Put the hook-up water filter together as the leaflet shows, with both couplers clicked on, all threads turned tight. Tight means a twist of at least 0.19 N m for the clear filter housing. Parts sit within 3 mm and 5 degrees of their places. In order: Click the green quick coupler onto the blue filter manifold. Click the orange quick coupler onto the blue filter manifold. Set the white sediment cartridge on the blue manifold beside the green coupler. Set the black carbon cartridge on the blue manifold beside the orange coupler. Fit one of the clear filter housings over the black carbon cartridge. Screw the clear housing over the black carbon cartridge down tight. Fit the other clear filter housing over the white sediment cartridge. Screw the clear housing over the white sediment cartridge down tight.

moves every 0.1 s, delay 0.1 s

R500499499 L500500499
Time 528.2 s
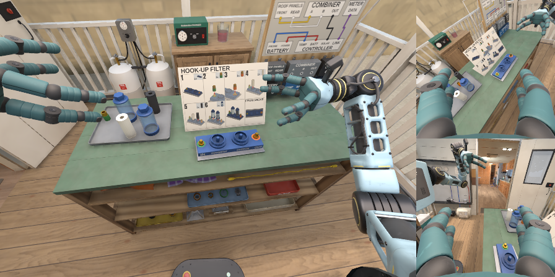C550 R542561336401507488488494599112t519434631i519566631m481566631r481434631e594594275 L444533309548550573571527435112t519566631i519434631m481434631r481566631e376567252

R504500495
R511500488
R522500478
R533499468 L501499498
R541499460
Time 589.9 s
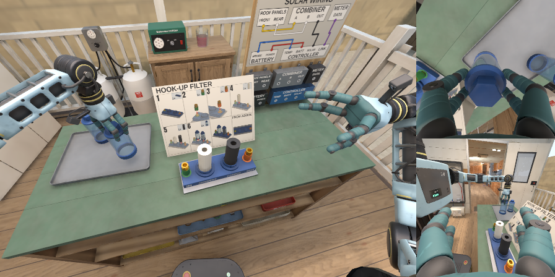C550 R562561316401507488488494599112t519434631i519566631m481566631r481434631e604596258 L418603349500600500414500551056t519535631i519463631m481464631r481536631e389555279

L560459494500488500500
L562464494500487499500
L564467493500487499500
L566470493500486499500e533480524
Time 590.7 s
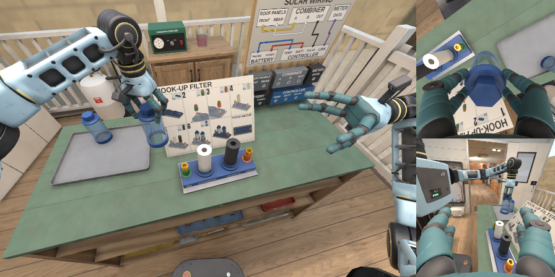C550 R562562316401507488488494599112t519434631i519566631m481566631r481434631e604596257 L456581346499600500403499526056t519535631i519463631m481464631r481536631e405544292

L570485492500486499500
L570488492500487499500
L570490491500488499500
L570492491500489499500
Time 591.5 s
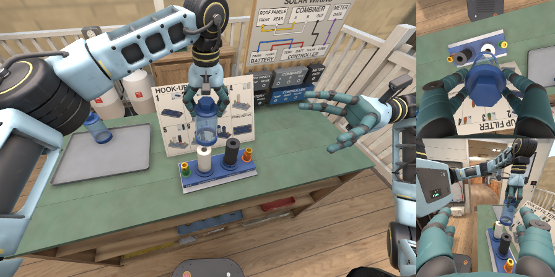C550 R562561316401507488488494599112t519434631i519566631m481566631r481434631e604596258 L503574341500600499400500497055t519535631i519463631m481464631r481536631e444535299

L551502493501495499500
L537504495
L521503497
L509502498500499500500
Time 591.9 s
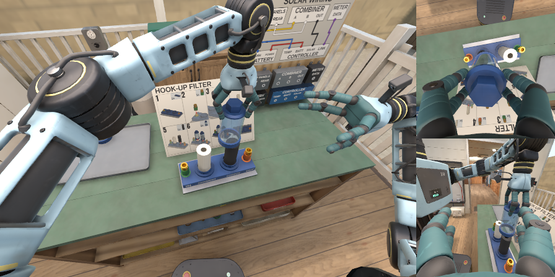C550 R562561316401507488488494599112t519434631i519566631m481566631r481434631e603596258 L518574340500600499400500492055t519535631i519463631m481464631r481536631e456535297

hold
hold
hold
hold
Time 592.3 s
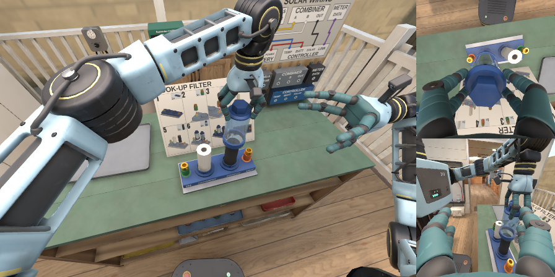C550 R562561316401507488488494599112t519434631i519566631m481566631r481434631e603596258 L521575340500600499400500491055t519535631i519463631m481464631r481536631e459535296

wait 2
L497499498
hold
L497499498
hold
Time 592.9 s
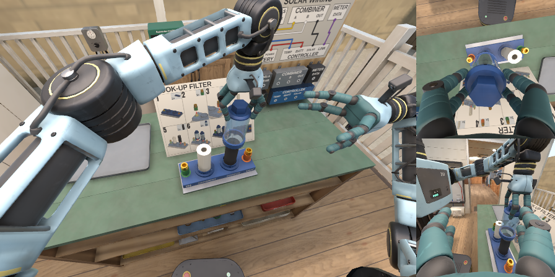C550 R562561316401507488488494599112t519434631i519566631m481566631r481434631e603596258 L521575340500600499400500491055t519535631i519463631m481464631r481536631e459535297

hold
L498499498
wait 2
L498507498501498499500
L499516499501495499500
L499529499501491499500
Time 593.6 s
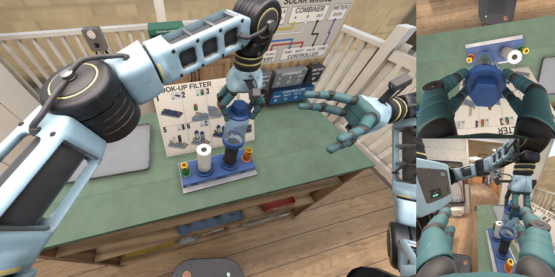C550 R562561316401507488488494599112t519434631i519566631m481566631r481434631e603596258 L521577340500600500401500489055t519535631i519463631m481464631r481536631e458536297

L498537499501490499500
L498544499501492500500
L499547498500495500500
L499547498
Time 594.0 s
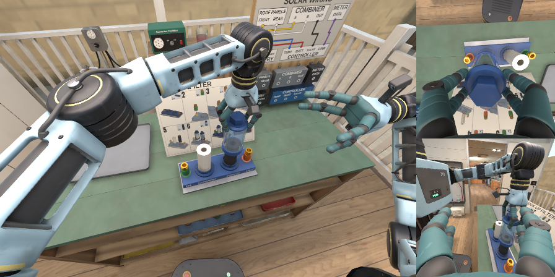C550 R562561316401507488488494599112t519434631i519566631m481566631r481434631e604596258 L521590340501600501402501480055t519535631i519463631m481464631r481536631e455542299

L499544498
L499535498
L499525498
L499514498
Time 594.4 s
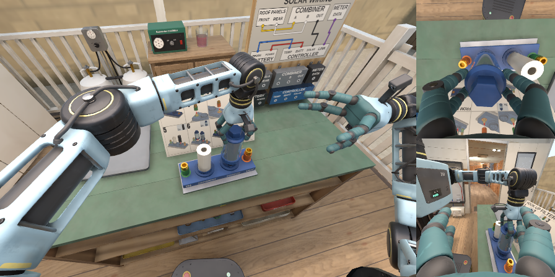C550 R562561316401507488488494599112t519434631i519566631m481566631r481434631e603596258 L521601340500600500402500479055t519535631i519463631m481464631r481536631e455547299

hold
hold
hold
L498499499
hold
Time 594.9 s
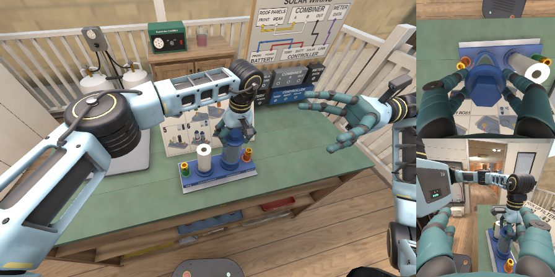C550 R562561316401507488488494599112t519434631i519566631m481566631r481434631e603596258 L521604340500600500402500479055t519535631i519463631m481464631r481536631e455549300

hold
hold
L499500499
L499502499501500500500
L499503499
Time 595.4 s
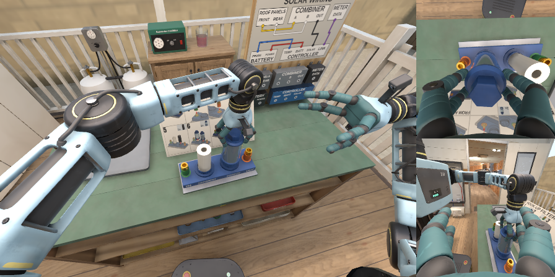C550 R562561316401507488488494599112t519434631i519566631m481566631r481434631e603596258 L521605340500600500402501479055t519535631i519463631m481464631r481536631e455549300

L499504498
L499503498
L499503498500504500500
L499502499500523500500i501517498m501519497r501481497
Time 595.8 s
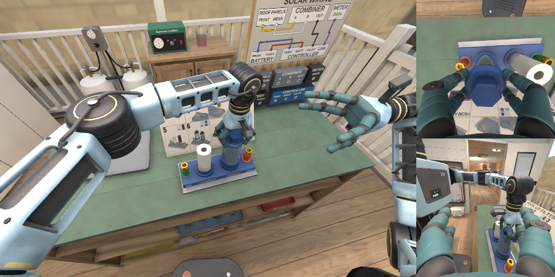C550 R562561316401507488488494599112t519434631i519566631m481566631r481434631e604596258 L521606340500600501402501480055t519535631i519464631m481464631r481536631e454550300

L499502499500545500500i501517498m501519497r501481497
L499502499501562500500i501517498m501519497r501481497
L499502499501571500500i501517498m501519497r501481497
L499502499501574501500i501517498m501519497r501481497
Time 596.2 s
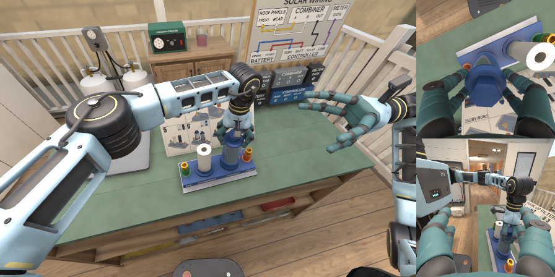C550 R562561316401507488488494599112t519434631i519566631m481566631r481434631e604596258 L521606340501600501403501524055t519535631i519464631m481464631r481536631e455550300

L499502499501576501500i501517498m501519497r501481497
L499502499501576501500i501517498m501519497r501481497
L499502499500576501500t499490499i501517498m501519497r501481497
L499502499501576501500i501517498m501519497r501481497
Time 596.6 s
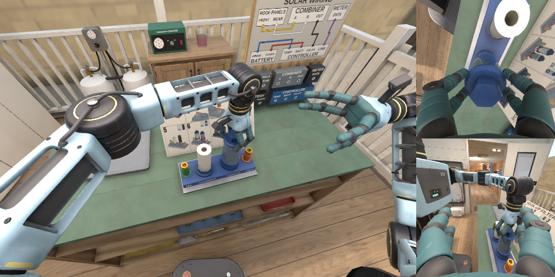C550 R562561316401507488488494599112t519434631i519566631m481566631r481434631e604596258 L521606340501600501459500591055t519535631i519464631m481464631r481536631e454550300

L499502499501576501500i501517498m501519497r501481497
L499502498501576501500i501517498m501519497r501481497
L499502498501576501500i501517498m501519497r501481497
L499502498501576501500i501517498m501519497r501481497
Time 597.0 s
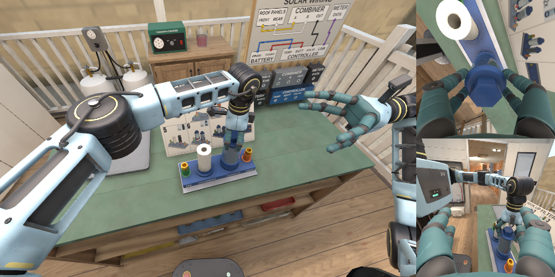C550 R562561316401507488488494599112t519434631i519566631m481566631r481434631e604596258 L521606340501600500529499596056t519535631i519464631m481464631r481536631e455550300

L499502498501576500500i501517498m501519497r501482497
L499502498501576500500i501517498m501519497r501482497
L499502498501576500500i501517498m501518497r501482497
L499502498501576500500i501517498m501518497r501482497
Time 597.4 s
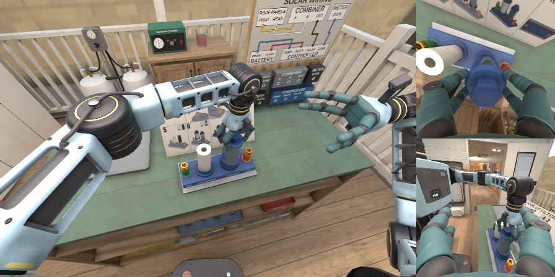C550 R562561316401507488488494599112t519434631i519566631m481566631r481434631e603596258 L521606340500600500594499535056t519535631i519464631m481464631r481536631e455550300

L499502498501576500500i501517498m501518497r501481497
L498502498501576500500i501517498m501518497r501481497
L498502498501576500500i501517498m501518497r501481497
L498502498501576500500i501517498m501518497r501481497
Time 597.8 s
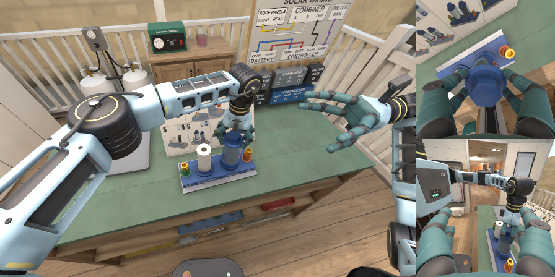C550 R562561316401507488488494599112t519434631i519566631m481566631r481434631e603596258 L521607340500600501594500465056t519535631i519464631m481464631r481536631e455550300

L498502499501576501500i502517498m501518497r501481497
L498502499500576501500i502517497m501518496r501481496
L498502499500576501500i502517497m501518496r501482496
L498502499500576501500i502517498m501518497r502482497
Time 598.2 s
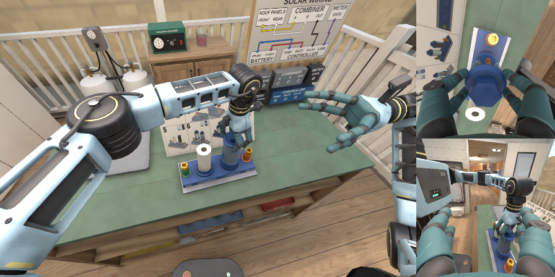C550 R562561316401507488488494599112t519434631i519566631m481566631r481434631e603596258 L521607340500600501539501408056t519535631i519464631m481464631r481536631e454550300

L498502499501576500500i502517497m502518497r502482497
L498502499501576500500i502517497m502518497r502481497
L498502499501572501500i502517497m502518497r502481497
L498502499500553501500i502517497m502518497r502482497
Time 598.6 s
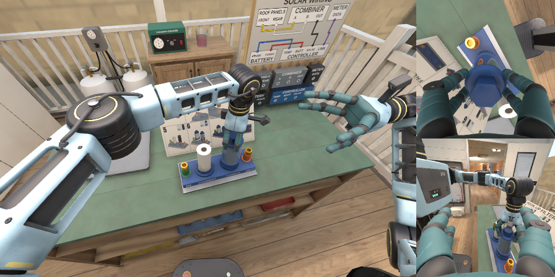C550 R562561316401507488488494599112t519434631i519566631m481566631r481434631e603596258 L521607340501600501451501413055t519535631i519464631m481464631r481536631e454550300

L498502499500531501500i502517497m502518497r502482497
Li502517497m502518497r502481497
Li502517497m502518497r502481497
Li502517497m502518497r502481497
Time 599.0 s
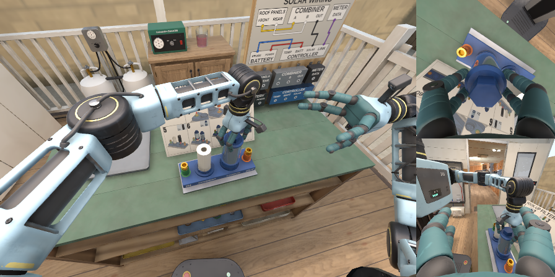C550 R562561316401507488488494599112t519434631i519566631m481566631r481434631e603596258 L521607340500600501430501429055t519535631i519464631m481464631r481536631e455550300

Li502517497m502518497r502481497
Lt500492499i501513498m501514498r501486498
Lt500497500i500504500m500505500r500495500
Lt500501500i500499500m500499500r500501500
L498502499500497500500t500503500i500497500m500497500r500503500
L498502499500493500500t500505500i500495500m500495500r500505500
L499501499500479499500t500506500i500495500m500495500r500505500
L499500499500463499500t500504500i500497500m500497500r500503500
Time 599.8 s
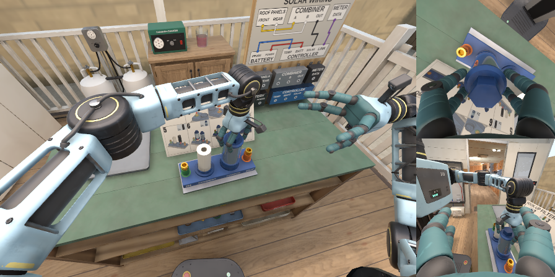C550 R562561316401507488488494599112t519434631i519566631m481566631r481434631e603596258 L521607340500600501431501427062t519539631i519460631m481461631r481539631e455550300

L499499498500446499500i500499500
L499499498500435500500
L499499498500429500500
L499499499500426499500
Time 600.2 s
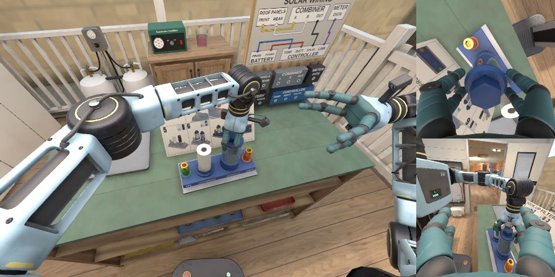C550 R562561316401507488488494599112t519434631i519566631m481566631r481434631e604596258 L521608340501600501473501404069t519542631i519458631m481458631r481542631e455550300

L498499499500424499500
L498499499500424499500
L498499498500424499500
L499499498500424499500
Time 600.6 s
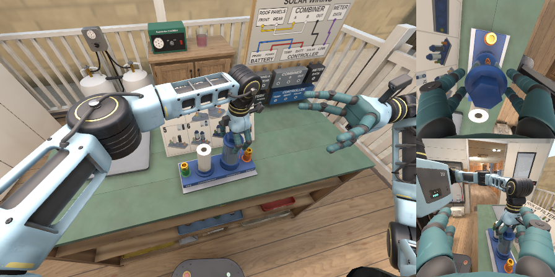C550 R562561316401507488488494599112t519434631i519566631m481566631r481434631e603596258 L521607340501600501551501414069t519542631i519458631m481458631r481542631e454550300

L499499498500424499500
L499499499499424499500
L499499499499424499500
L499499499499424499500
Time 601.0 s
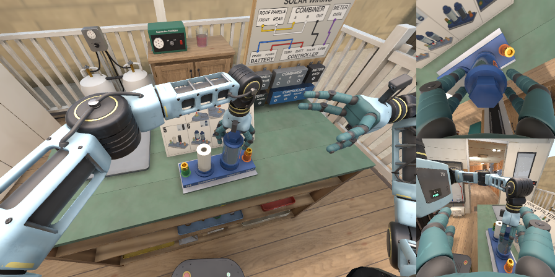C550 R562561316401507488488494599112t519434631i519566631m481566631r481434631e603596258 L521607340501600501599499489069t519542631i519458631m481458631r481542631e454550300

L499499498500424499500
L499499498500424500500
L498499498500424500500
L499499498499423499500
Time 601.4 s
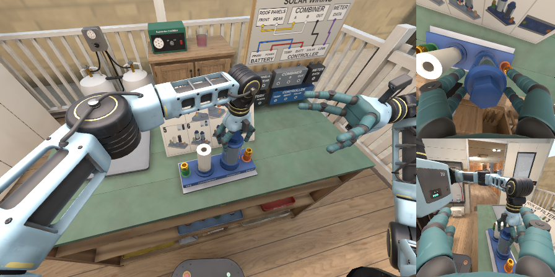C550 R562561316401507488488494599112t519434631i519566631m481566631r481434631e604596258 L521607340501600501576499565069t519543631i519458631m481458631r481542631e455550300

L499499499500423499500
L499499499500424499500
L499499499500424499500
L499499498499424499500
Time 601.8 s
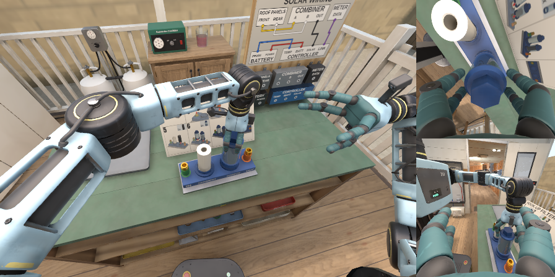C550 R562561316401507488488494599112t519434631i519566631m481566631r481434631e604596258 L521607340501600501514499599069t519543631i519458631m481458631r481542631e454549300

L499499498499424499500e502504500
L498499498499424499500
L498499499499424499500
L498499499500424499500
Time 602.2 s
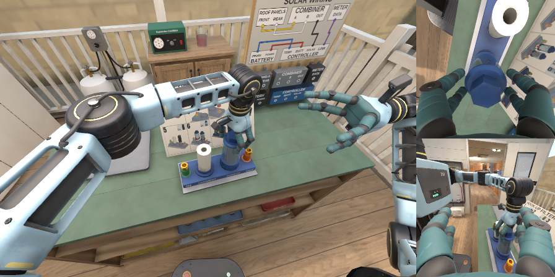C550 R562561316401507488488494599112t519434631i519566631m481566631r481434631e603596258 L521607340501600501437500578069t519543631i519458631m481458631r481542631e454550300

L499499499500424499500
L499499498500428499500
L499499498499446499500
hold
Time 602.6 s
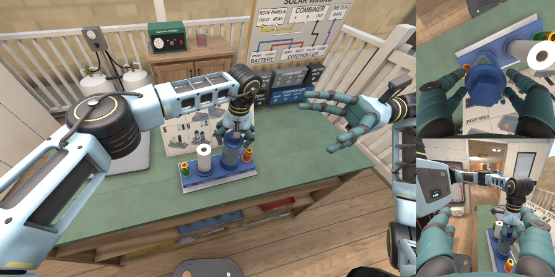C550 R562561316401507488488494599112t519434631i519566631m481566631r481434631e604596258 L521607340501600501400501498069t519543631i519458631m481458631r481542631e454550300

L498500499500487500500
hold
hold
hold
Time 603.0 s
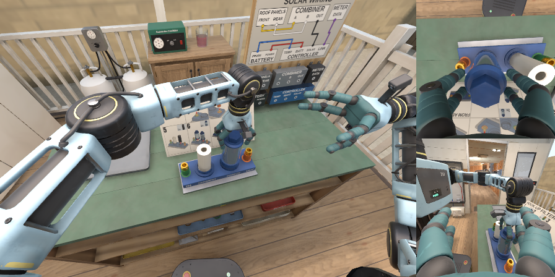C550 R562561316401507488488494599112t519434631i519566631m481566631r481434631e603596258 L521607340501600501402501480069t519543631i519458631m481458631r481542631e454550300

L499499498t500494500i500506500m500506500r500493500
L499499498500501500500t500488500i500512500m500512500r500487500
L499499498500503500500t500488500i500512500m500512500r500487500
L499499499500508500500t500499500i500502500m500502500r500498500
L499499499500520500500t500496499i500509499m500509499r500492499
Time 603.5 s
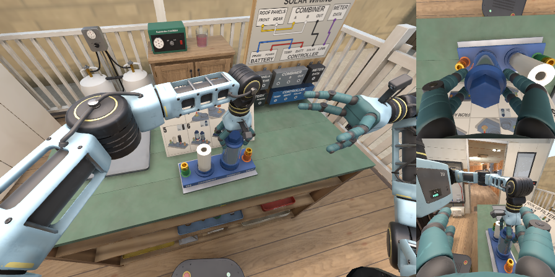C550 R562561316401507488488494599112t519434631i519566631m481566631r481434631e603596258 L521607340500600501402501481057t519536631i519463631m481463631r481536631e454550300

L499499499500535500500t500491498i500516497m500517497r500485497
L499500499500552500500t500489498i500518497m500518497r500482497
L499499499500564500500
L499499498501571501500
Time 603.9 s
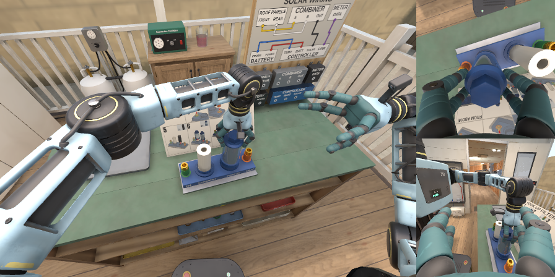C550 R562561316401507488488494599112t519434631i519566631m481566631r481434631e603596258 L521607340501600501402501520056t519536631i519464631m481464631r481536631e454550300

L499499498501574501500
L499499498501576501500
L498499498501576501500
L498499498501577501500
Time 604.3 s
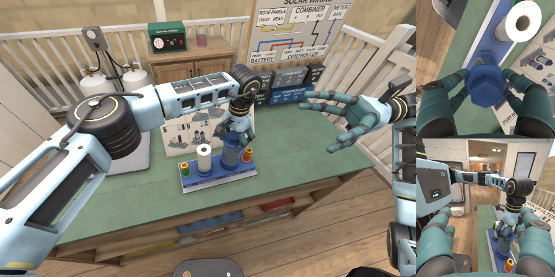C550 R562561316401507488488494599112t519434631i519566631m481566631r481434631e604596258 L521607340501600501437500578056t519536631i519464631m481464631r481536631e454550300

L498499498501576501500
L498499499501576501500
L498499499501576501500
L498499499501577501500
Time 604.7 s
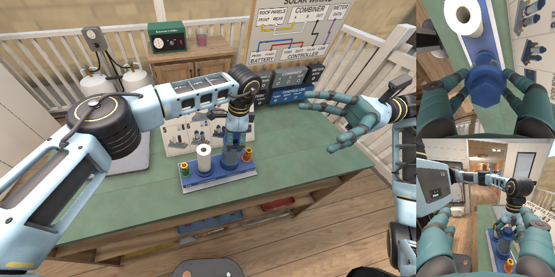C550 R562561316401507488488494599112t519434631i519566631m481566631r481434631e603596257 L521607340501600500524500597056t519536631i519464631m481464631r481536631e454550299

L498499499501577500500
L498499499501577500500
L498499499501576500500
L498499499502576500500
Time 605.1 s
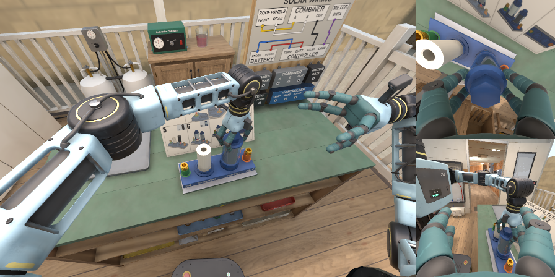C550 R562561316401507488488494599112t519434631i519566631m481566631r481434631e603596258 L521607340500600500588500547056t519536631i519464631m481464631r481536631e455550300

L498499499502576500500
L498499499501576500500
L499499499501576500500
L499500499501576500500
